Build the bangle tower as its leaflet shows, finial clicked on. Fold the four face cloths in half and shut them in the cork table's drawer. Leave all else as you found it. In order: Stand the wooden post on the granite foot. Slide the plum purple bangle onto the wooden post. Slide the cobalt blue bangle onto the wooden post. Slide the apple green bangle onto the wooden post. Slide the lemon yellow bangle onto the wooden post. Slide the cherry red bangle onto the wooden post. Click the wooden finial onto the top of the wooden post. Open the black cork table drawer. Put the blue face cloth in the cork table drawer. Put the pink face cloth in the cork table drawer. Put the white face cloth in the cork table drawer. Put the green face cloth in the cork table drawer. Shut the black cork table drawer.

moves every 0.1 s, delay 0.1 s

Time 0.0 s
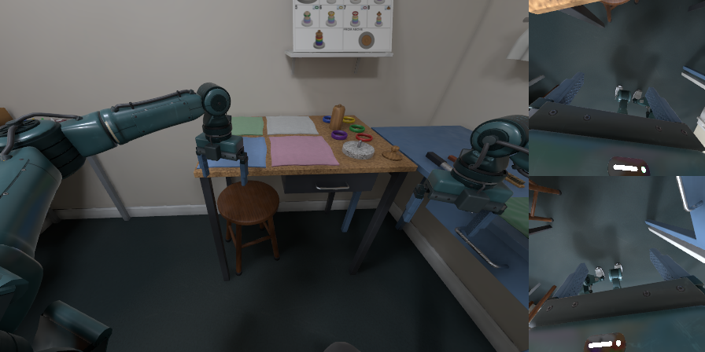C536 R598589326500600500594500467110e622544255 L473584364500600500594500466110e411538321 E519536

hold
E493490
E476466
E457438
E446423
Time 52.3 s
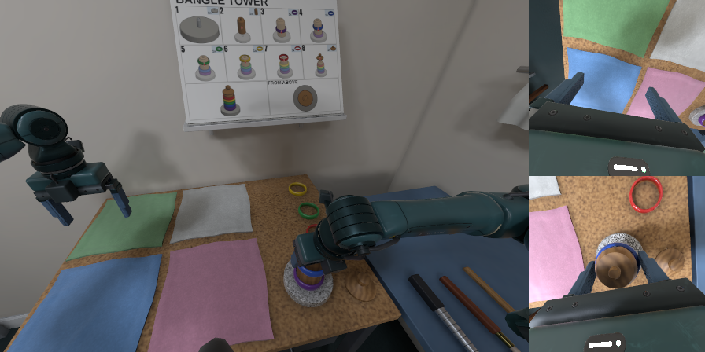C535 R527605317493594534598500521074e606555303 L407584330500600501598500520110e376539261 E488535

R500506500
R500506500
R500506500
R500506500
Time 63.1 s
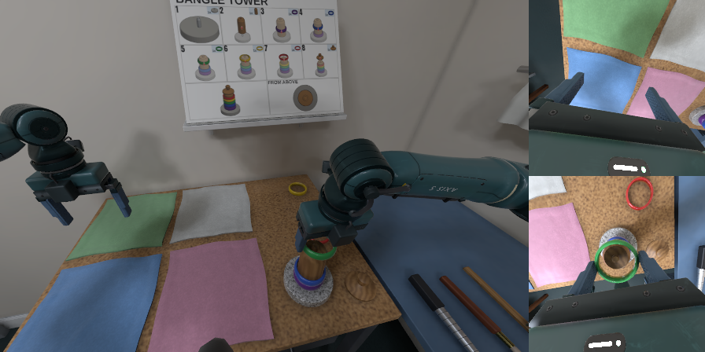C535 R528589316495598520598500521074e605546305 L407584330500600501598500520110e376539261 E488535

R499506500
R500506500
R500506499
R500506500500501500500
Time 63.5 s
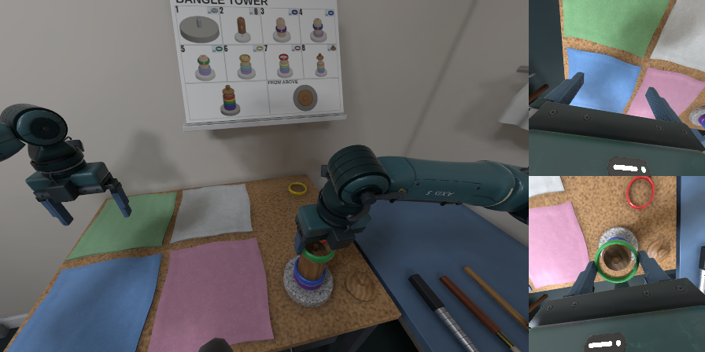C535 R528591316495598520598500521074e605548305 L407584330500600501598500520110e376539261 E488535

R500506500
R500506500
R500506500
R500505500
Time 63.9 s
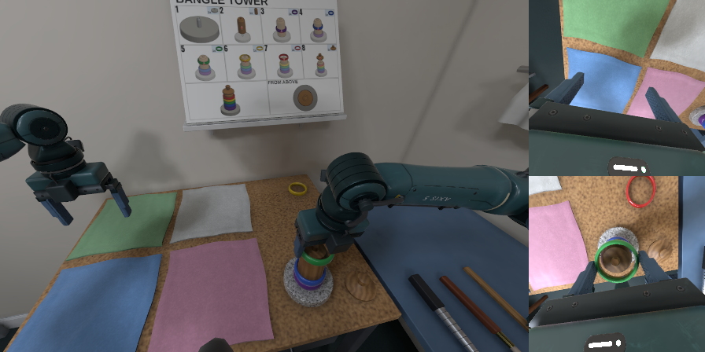C535 R528594316496598520598500520074e605549305 L407584330500600501598500520110e376539261 E488535

R500505500
R500506500
R500506500
R500506500
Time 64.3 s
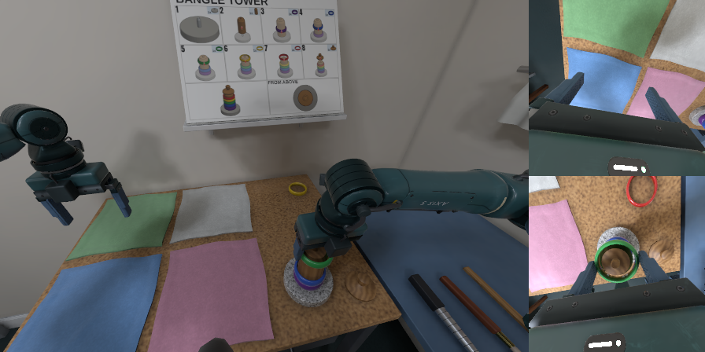C535 R528596316496598520598500520074e605550305 L407584330500600501598500520110e376539261 E488535

R500506499
R500506499
R500505500
R501505500
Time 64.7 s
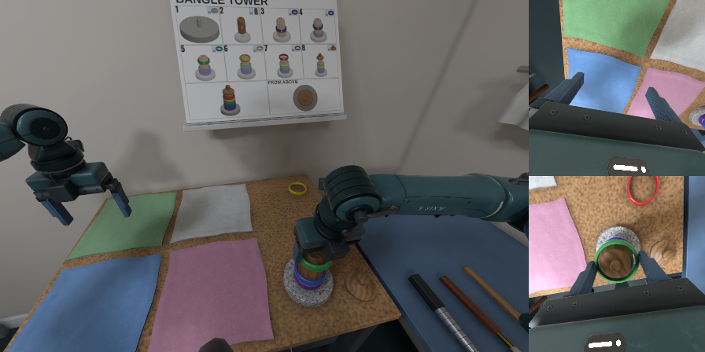C535 R528599316496598521598500520074e605551304 L407584330500600501598500520110e376539261 E488535

R500506500
R500506500
R500506500
R500506500
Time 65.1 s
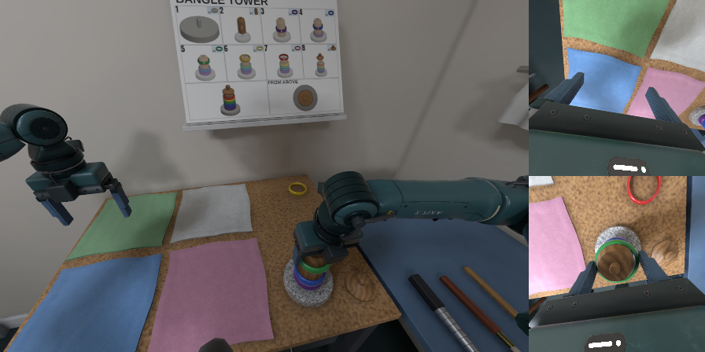C535 R528601316496598520598500521074e605552304 L407584330500600501598500520110e376539261 E488535

R500506500
R500505500
R500505500
R500506500
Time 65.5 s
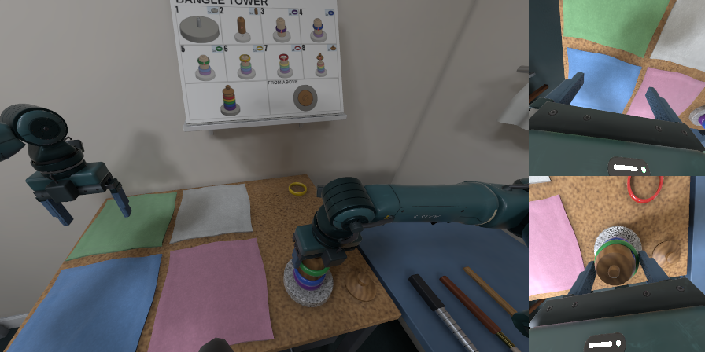C535 R528604316496598520598500521074e605553304 L407584330500600501598500520110e376539261 E488535

R500506500
R500506500
R500505499
R500505499
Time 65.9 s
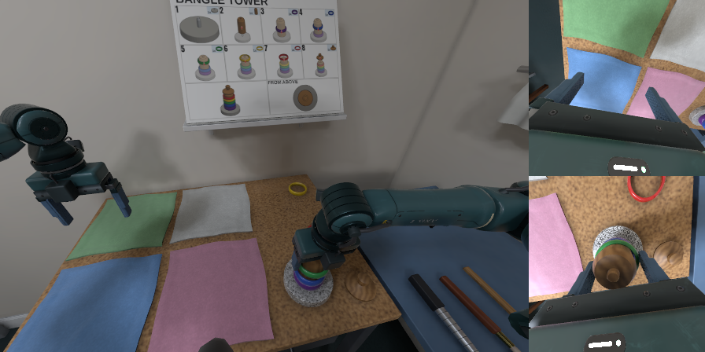C535 R528606316496598520598500520074e605555304 L407584330500600501598500520110e376539261 E488535

R500506500
R500506500
R500506500
R500506500
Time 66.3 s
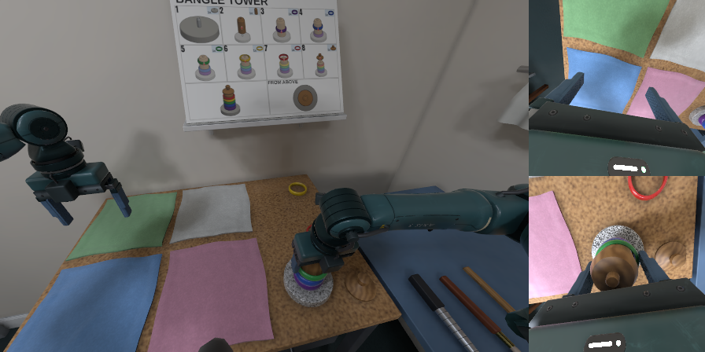C535 R528609316496598520598500520074e605556304 L407584330500600501598500520110e376539261 E488535

R500505500
R500500500
hold
hold
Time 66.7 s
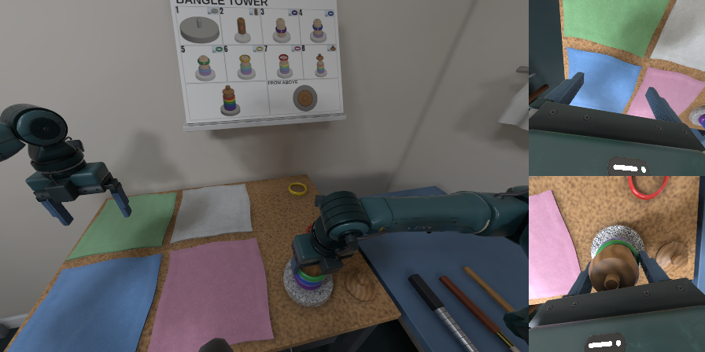C535 R528609316496598520598500520074e605556303 L407584330500600501598500520110e376539261 E488535

hold
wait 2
R500500500500500500520
hold
hold
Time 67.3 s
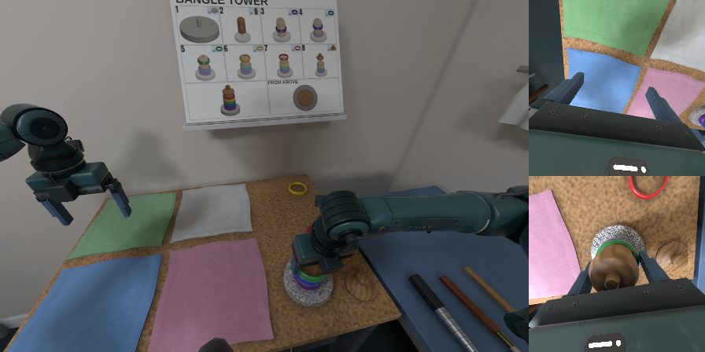C535 R528609316496598520598500520084e605556303 L407584330500600501598500520110e376539261 E488535

hold
hold
hold
R500491501
R500480502
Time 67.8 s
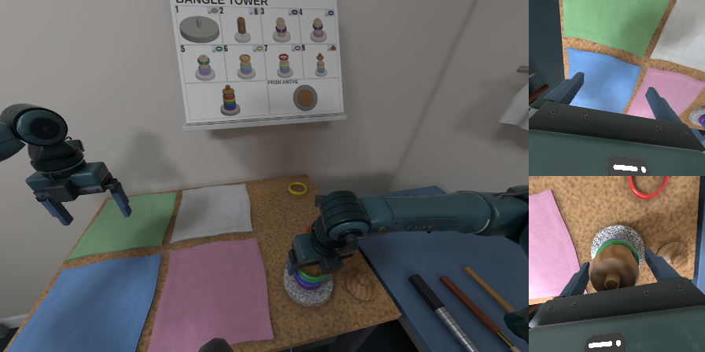C535 R528609316496598520598500520094e605555304 L407584330500600501598500520110e376539261 E488535

R499470506
R499465512500499500500
R498471525501499500500
R498481537
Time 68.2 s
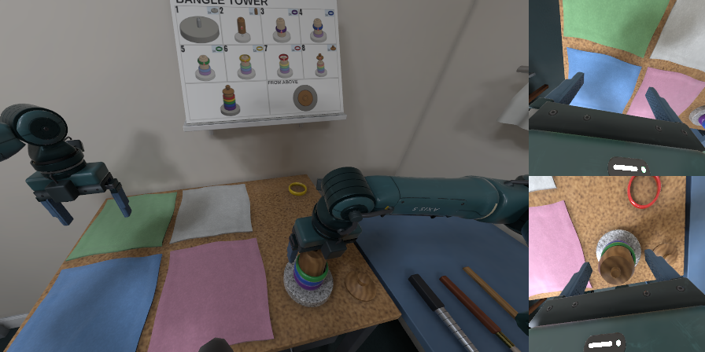C535 R527596320495598521598500521094e604550305 L407584330500600501598500520110e376539261 E488535

R498491543502500501500
R498497544
R500503544502500500500
R501507545503500500500
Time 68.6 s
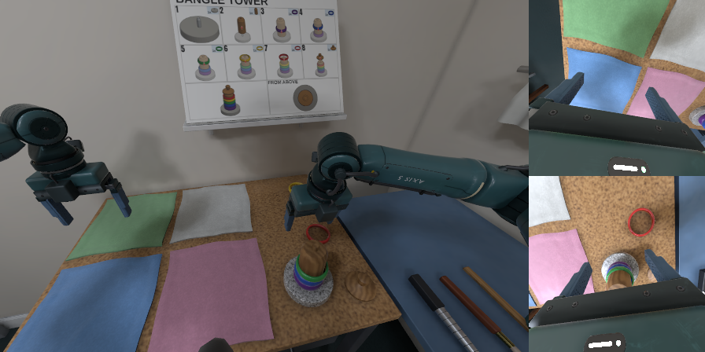C535 R526593338495597522598500521094e601549308 L407584330500600501598500520110e376539261 E488535

R504511544503500501500
R506514542503501501500
R508518541503500501500
R508521539503500500500
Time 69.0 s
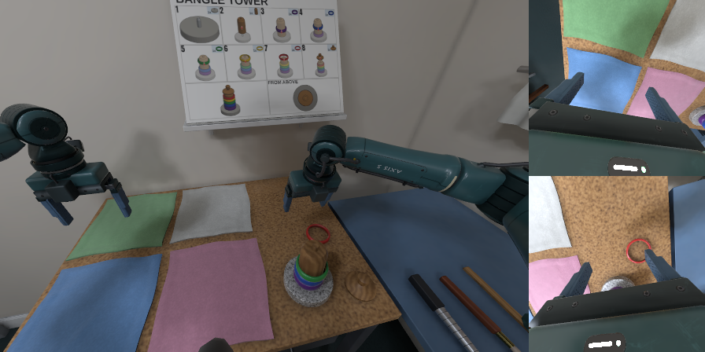C535 R529598358494596526598501521094e598552309 L407584330500600501598500520110e376539261 E488535

R510523538503500500500
R511524537504500501500
R511525536
R510524537503500500500
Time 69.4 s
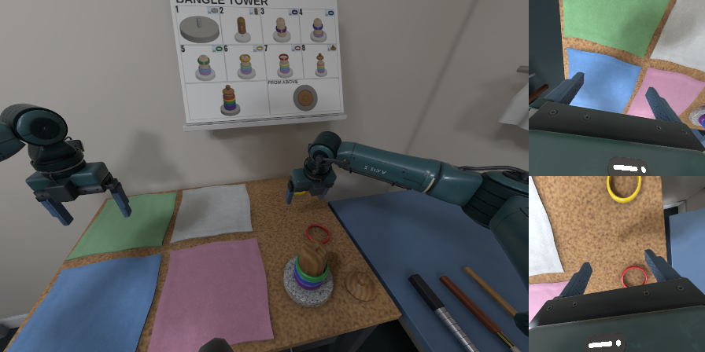C535 R533607372493595530598500521094e595555311 L407584330500600501598500520110e376539261 E488535

R507523538503500500500
R506521539
R502517541502500501500
R499514541
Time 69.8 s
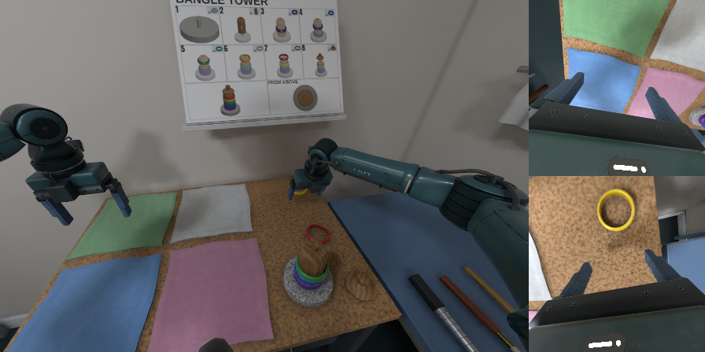C535 R536616389493594532598500521094e586559315 L407584330500600501598500520110e376539261 E488535

R496511537
R495507531
R496504523
R497503515
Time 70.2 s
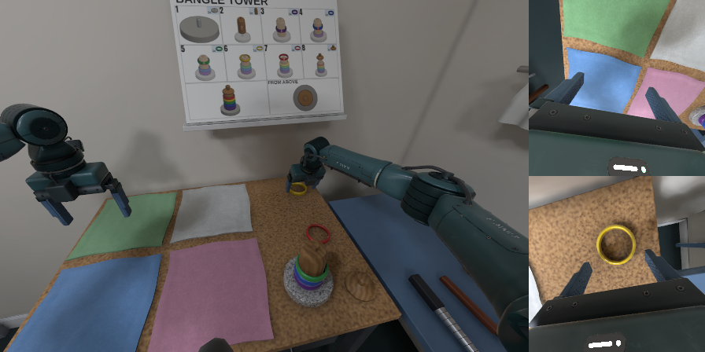C535 R535620403492594533598501521094e572560319 L407584330500600501598500520110e376539261 E488535

R498502508
hold
hold
hold
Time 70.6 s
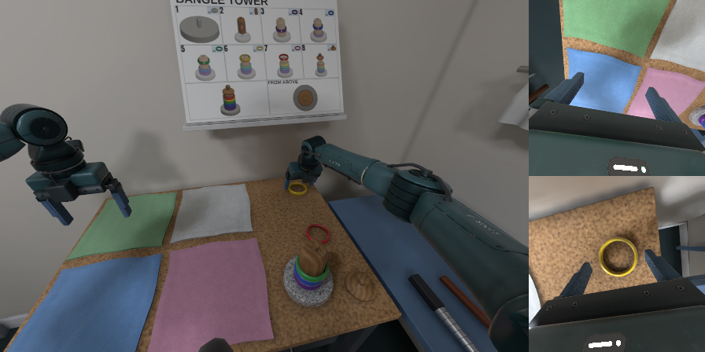C535 R534621406492594533598501521094e569560320 L407584330500600501598500520110e376539261 E488535

R500501500
R500503502
R500504503
R499505503500501499500
R500505503
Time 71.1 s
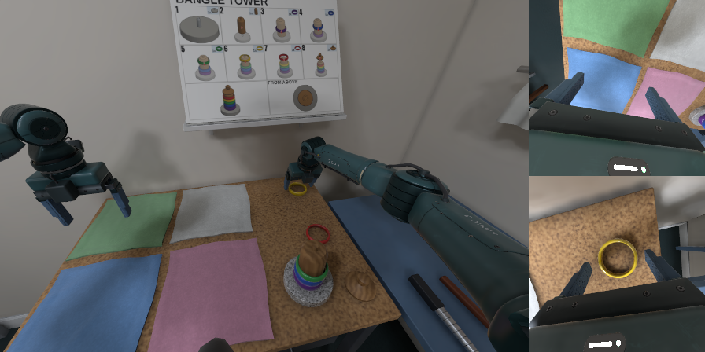C535 R534622407492594533598500521094e567560320 L407584330500600501598500520110e376539261 E488535

R500505504
R500505503
R499505502
R500506501
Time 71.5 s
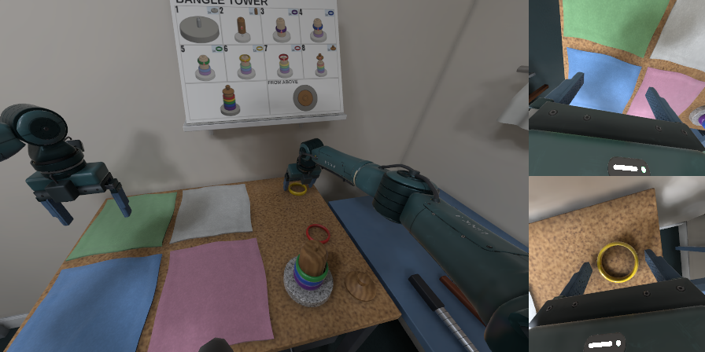C535 R534624408493594533598500520094e563561321 L407584330500600501598500520110e376539261 E488535

R500506500
R500506500
R500506500
R500500500
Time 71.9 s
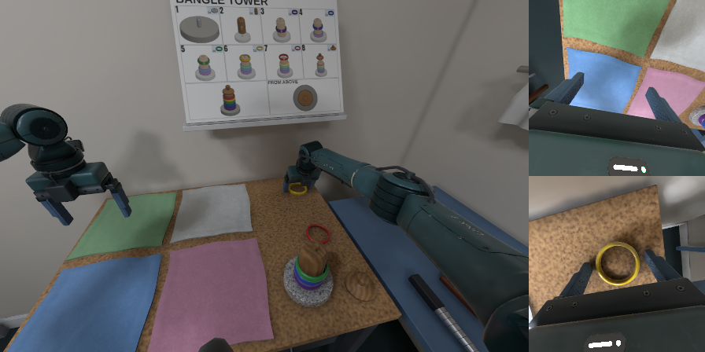C535 R534626409493594533598500520094e562561321 L407584330500600501598500520110e376539262 E488535

hold
hold
hold
hold
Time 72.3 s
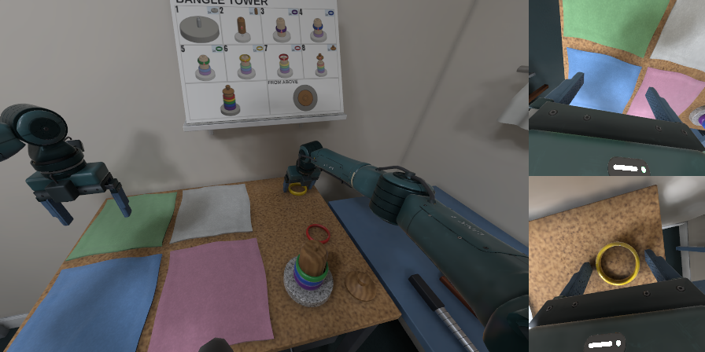C535 R534626408493594533598500520094e563561321 L407584330500600501598500520110e376539261 E488535

hold
R500500500500500500496
hold
R500500500500500500496
hold
R500500500500500500496
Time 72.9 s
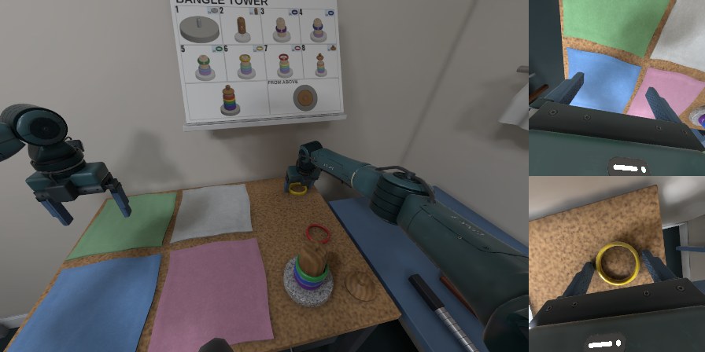C535 R534626408493594533598500520086e563561321 L407584330500600501598500520110e376539261 E488535

hold
R500500500500500500496
hold
R500500500500500500496
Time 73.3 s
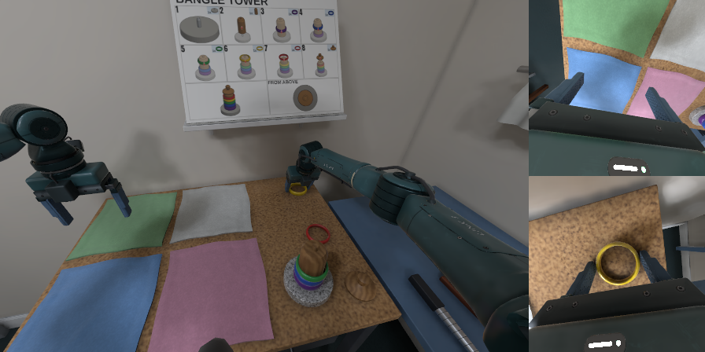C535 R534626408493594533598500520078e563561321 L407584330500600501598500520110e376539261 E488535

hold
R500500500500500500496
hold
R500500500500500500496
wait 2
R501492496
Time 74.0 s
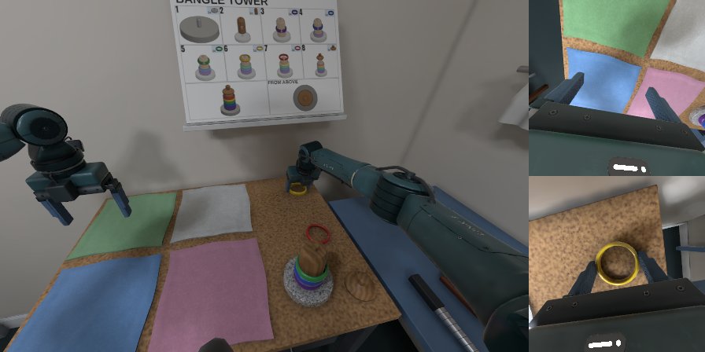C535 R534626408493594533598500520073e563561321 L407584330500600501598500520110e376539261 E488535

R502484490501500500500
R502481478
R501482467500499501500
R501484460
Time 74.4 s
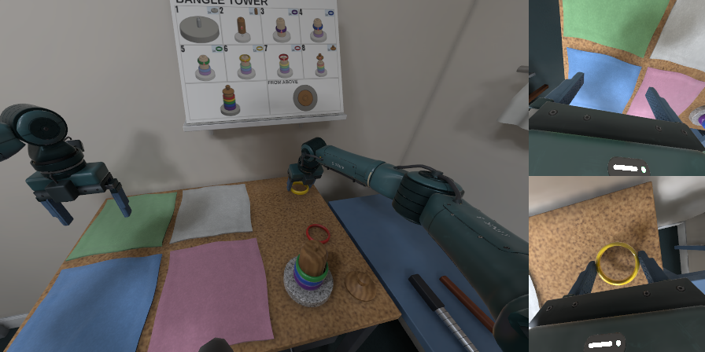C535 R534619400493594535598500521073e578559318 L407584330500600501598500520110e376539261 E488535

R501485458
R499485459
R498483461
R496479462
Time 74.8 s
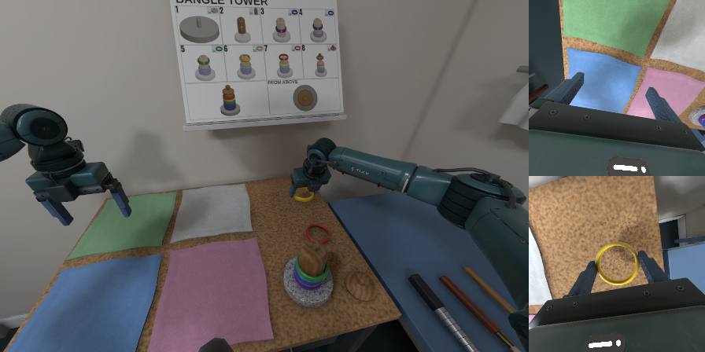C535 R534612383493594535598500521073e593557312 L407584330500600501598500520110e376539261 E488535

R495477464
R494476465
R494475466
R493473466
